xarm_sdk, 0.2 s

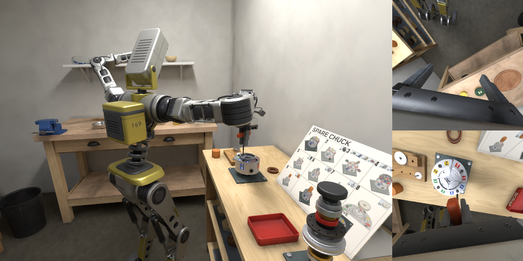R 264 -416 187, -3 1 -100, -35 -94 0, 15. L 331 316 410, 0 0 -100, 0 100 0, 110. Base. Camera -552 -799 509, 74 60 -28, 62 -78 -3
right.set_servo_cartesian([263.7, -415.6, 187.2, 179.8, 1.7, -20.4])
right.set_gripper_position(116)
left.set_servo_cartesian([331.3, 315.7, 410.4, -180.0, 0.0, -179.9])
left.set_gripper_position(850)
base.move(0.0, 0.0, 0.0)

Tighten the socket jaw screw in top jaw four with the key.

right.set_servo_cartesian([263.7, -415.5, 188.2, 179.8, 1.7, -7.9])
right.set_gripper_position(0)
